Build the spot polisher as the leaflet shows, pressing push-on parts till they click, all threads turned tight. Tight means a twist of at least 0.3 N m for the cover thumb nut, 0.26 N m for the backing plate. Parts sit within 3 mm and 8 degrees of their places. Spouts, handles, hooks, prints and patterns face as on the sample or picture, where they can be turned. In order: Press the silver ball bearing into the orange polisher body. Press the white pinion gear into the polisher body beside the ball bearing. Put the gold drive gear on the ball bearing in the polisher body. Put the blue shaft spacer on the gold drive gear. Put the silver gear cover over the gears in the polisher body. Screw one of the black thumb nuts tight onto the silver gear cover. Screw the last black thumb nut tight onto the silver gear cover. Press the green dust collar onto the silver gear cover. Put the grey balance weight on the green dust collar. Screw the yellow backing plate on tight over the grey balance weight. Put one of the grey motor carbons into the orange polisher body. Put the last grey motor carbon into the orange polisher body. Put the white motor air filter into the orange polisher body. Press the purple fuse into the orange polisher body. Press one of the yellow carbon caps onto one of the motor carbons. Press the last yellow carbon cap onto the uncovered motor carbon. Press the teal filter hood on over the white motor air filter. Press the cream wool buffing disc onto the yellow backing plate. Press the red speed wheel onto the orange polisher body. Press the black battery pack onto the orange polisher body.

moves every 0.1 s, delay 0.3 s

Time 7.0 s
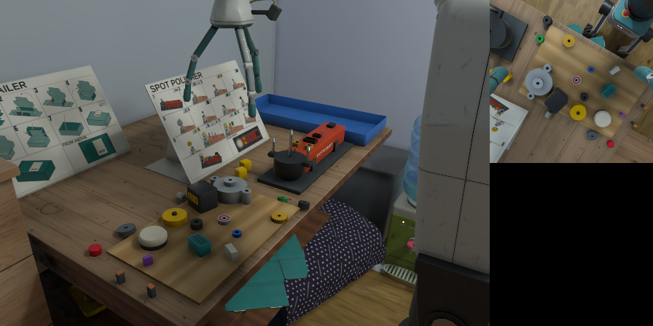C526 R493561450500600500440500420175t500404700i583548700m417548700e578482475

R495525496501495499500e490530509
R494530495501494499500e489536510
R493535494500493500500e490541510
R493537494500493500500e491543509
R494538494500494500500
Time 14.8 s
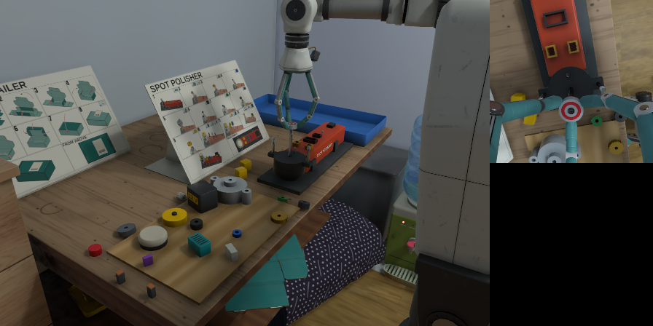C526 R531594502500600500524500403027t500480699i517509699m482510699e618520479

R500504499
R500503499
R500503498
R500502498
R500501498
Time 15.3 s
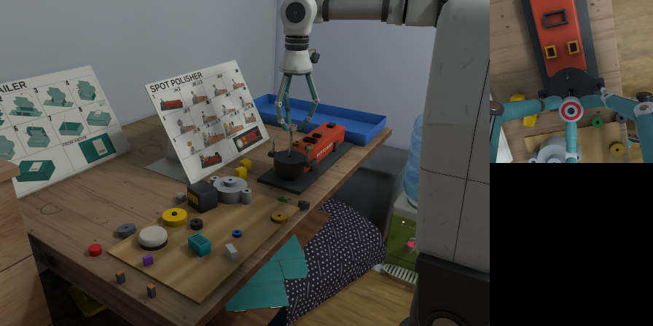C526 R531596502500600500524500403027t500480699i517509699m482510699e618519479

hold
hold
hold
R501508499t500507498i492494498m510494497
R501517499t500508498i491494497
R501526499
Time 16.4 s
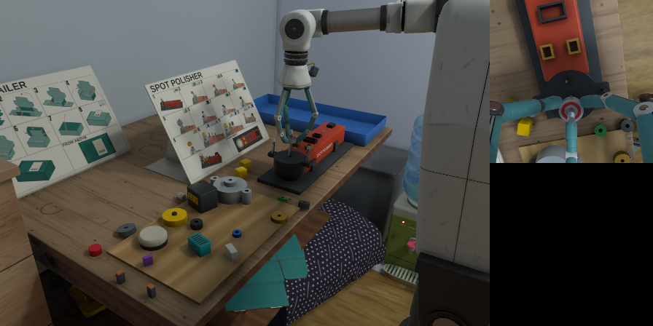C526 R531606502500600500524500403026t500480699i517509699m483510699e617521479

Rt500503499i497498499m503498499
Rt500499500i500501500m499500500
R500498499t500499500i501501500m499501500
R501496499t500498500i501501500m498501500
R501490498t500498500i502501500m498501500
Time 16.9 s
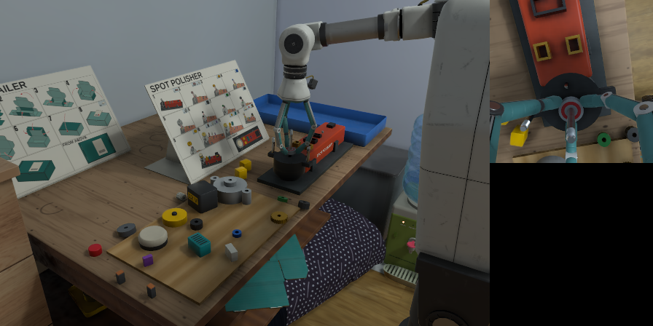C526 R531613502500600500524500403027t500480699i517509699m482510699e616523480

R501485498t500498500
R500486498i502501500
R500491499t500499500i502501500m499501500
Rt500499500
Ri501501500
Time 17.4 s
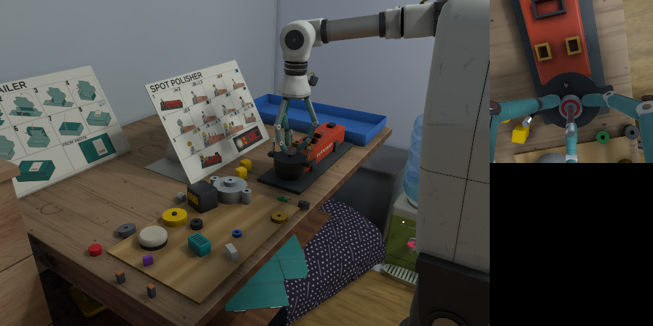C526 R532610502500600500524500403034t500477699i520511699m480511699e617523479

R500498498
Rt500505500i496498500m504498500
Rt500511500i491495500m509495500
Rt500502500i499500500m501500500
Rt500504499i494497499m506497499
Rt500502500i499499500m501499500
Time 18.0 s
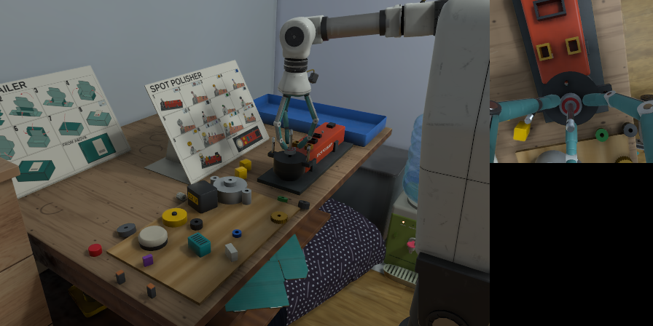C526 R532609502500600500524500403031t500479699i519511699m481511699e617522479

Ri497498501m503498501
Rt500499501i501500501m499500501
Rt500504499i493496498m506496498
Rt500502500i498499500m502499500
Rt500503499i496498499m504498499
Rt500507498i492496497m508495497
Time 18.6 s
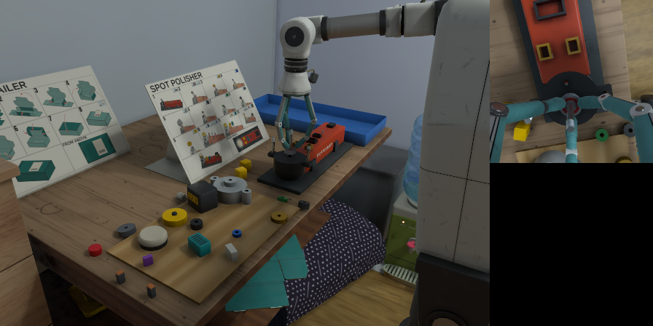C526 R532609502500600500524500403019t500484699i514508700m486508699e617522479

Rt500499501i501501501m499501501
R500501499
R500505499i505503502m496502502
R500509499i502501500m498501500
R500511498
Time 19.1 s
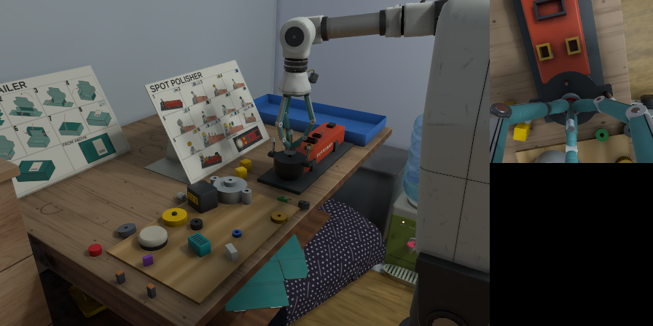C526 R532609502500600500524500403012t500487699i510506699m490506699e617522479

R501514498
R501518498i500500501m499500501
R502522499t500499500i501501501
R502525499t500504499i496499499m504497499
R503523499t500508497i491496497m509494497
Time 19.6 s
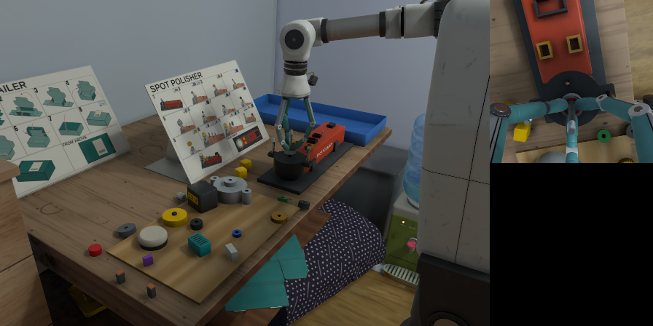C526 R531611502499600501524501403011t500488699i511505698m490506698e616523480

Rt500510497i488494496m512492496
R503515499m509494497
Rt500507499
hold
hold
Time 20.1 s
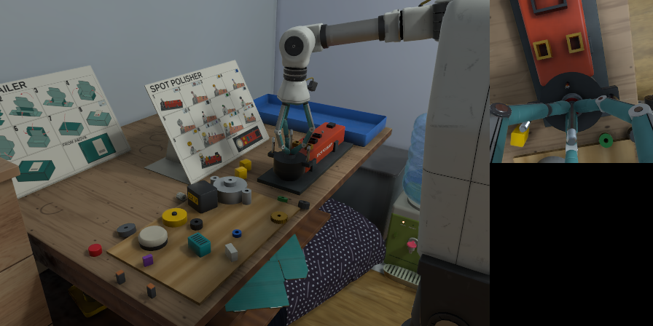C526 R531615502499600501524501403003t500492696i508505696m494503696e616524480

R503509499t500503499i495497499m504497499
R503504499t500499500i500499500m500499500
R503501499i501500500m499500500
R503496499t500499500i501501500m499501500
R503484498t500499500
R502468498e505490499
R500449498i499499500e505486499
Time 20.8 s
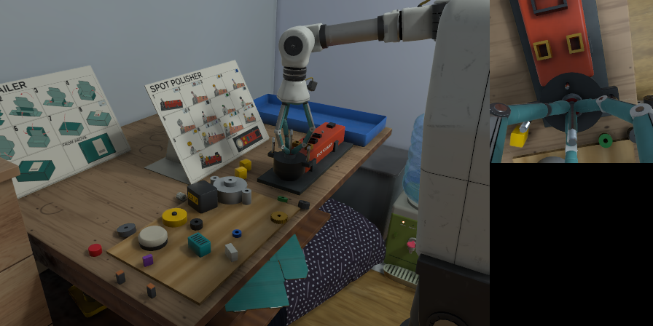C526 R531614502500600500524500403006t500491696i509506696m493504696e616524480

R497441497e501486500
R481453491500497500500m503498499e486490504
R463474485500493500500t500497500i502501500m499500499e469494508
R448498481500489499500t500493501i505503501m494504501
R442513479500487499500t500492502i507504502m491505502
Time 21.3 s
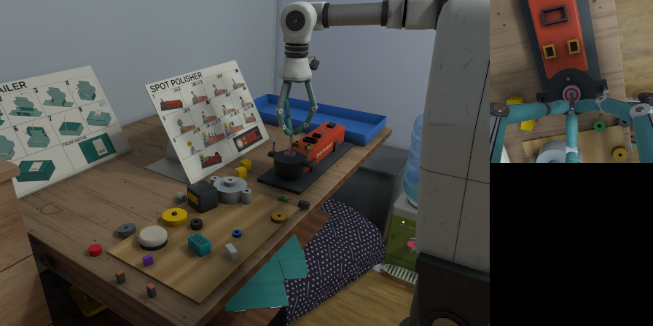C526 R531598502499600500524500403007t500490696i509506696m492505696e617520479

R441522478500486500500t500494502i506503503m493504503
R441524478500485500500t500496502i504502502m495502502
R440524478500484501500i503501501m497501501
R440524478500483501500
R440524478501483501500t500499500
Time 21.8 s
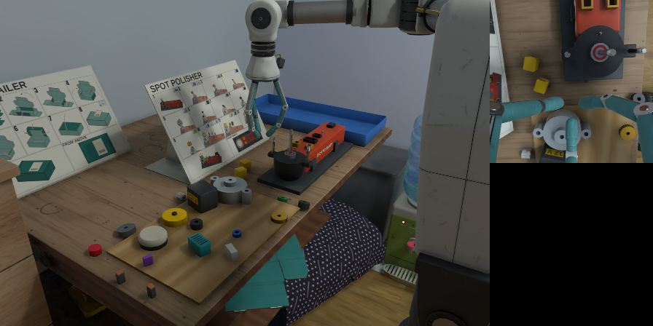C526 R508599495501600500541499409025t500481699i516510699m484509699e598520483

R441525478501484501500
R441524478501485501500
R441525478500485501500
R442524478500486501500e441513479
R445526479500488500500
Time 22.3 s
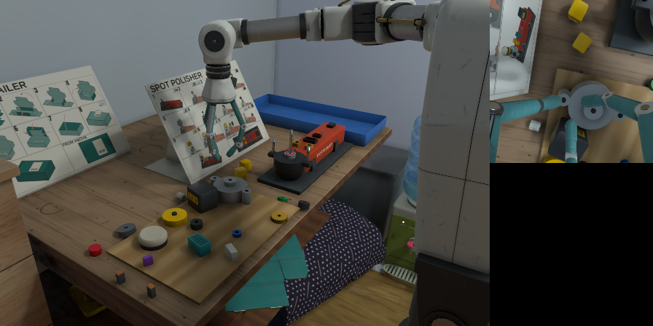C526 R481611486500600500562499422029t500479699i518510699m482510699e572525482

R458527484501492501500
R473527489501495501500
R488518495501497501500
R496509497
R499501499
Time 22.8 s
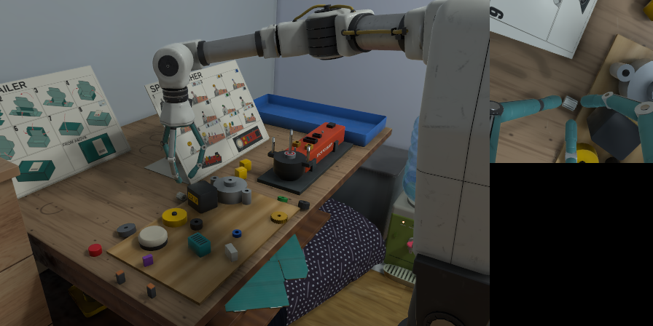C526 R458623478501600499575499434029t500479699i518510699m482510699e546531473

hold
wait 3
R501498498
hold
hold
hold
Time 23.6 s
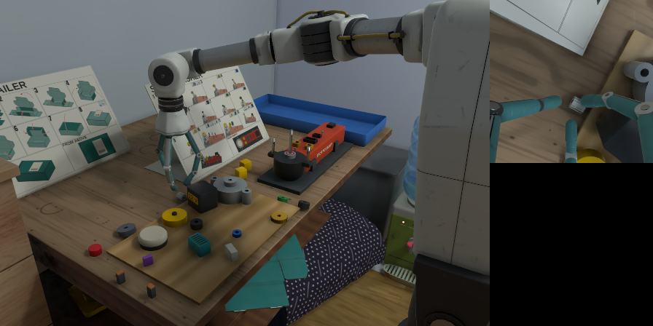C526 R456627477500600500577500436029t500479699i518510699m482510699e543534470

R500507500500504500500
R499515501500507500500
R499520500500507500500
R500518500t500503500i498499500m502500500
R500512499t500505500i497498500m503498500
Rt500505500i497498500
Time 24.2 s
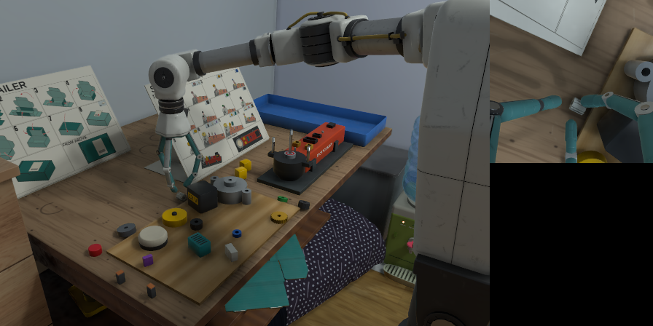C526 R456629478500600500574500433029t500479699i518510699m482510699e542535470

Rt500505500i497498500m503498500
Rt500505500i497498500m503498500
Rt500505500i497498500m503499500
R501499499t500505500i496498500m504498500
Rt500505500i500501500m499501500
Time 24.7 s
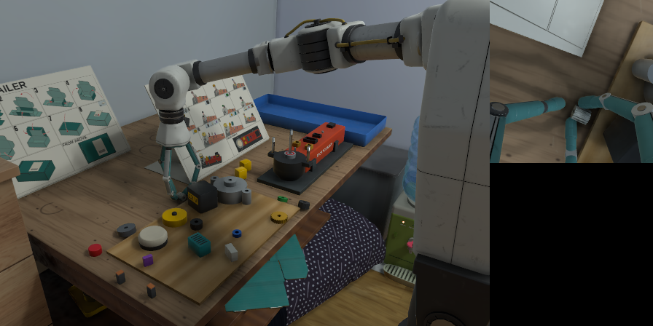C526 R455634478500600500572500430020t500485699i515508699m485508699e541538469

Rt500505500m499501500
Rt500505500
Rt500501499i498499499m502499499
Rt500500499i496498499m504498499
Rt500501499i496498499m505498499
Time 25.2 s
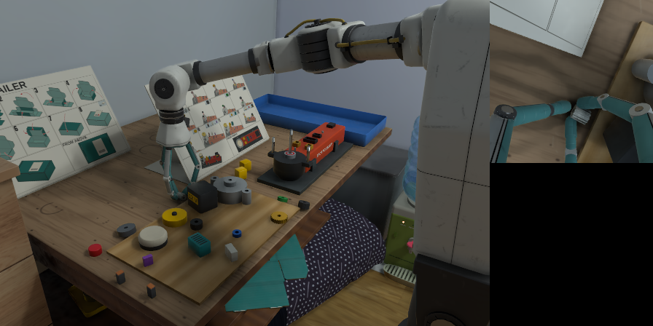C526 R455634478500600500572500430013t500494699i513507699m486508699e541538469

Rt500501500
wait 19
R501487498
R501475498501501500500
R504461495506505500500
R509455491511509500500
